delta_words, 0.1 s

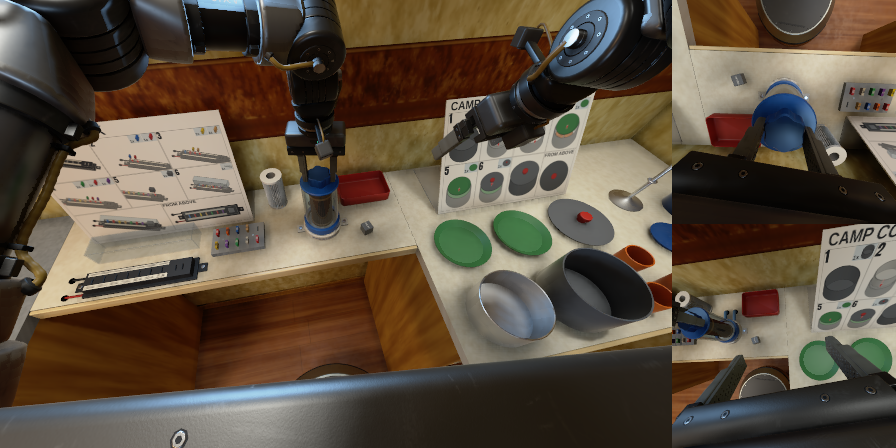R 233 284 375, -16 88 44, 94 0 33, 110. L -38 400 421, 0 100 0, -100 0 1, 50. Base. Head -5 54. Camera 594, 0 81 58, 100 0 0

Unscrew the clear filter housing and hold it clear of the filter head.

R left 1 up 1 L left 2 near 1 close 12 B500500500
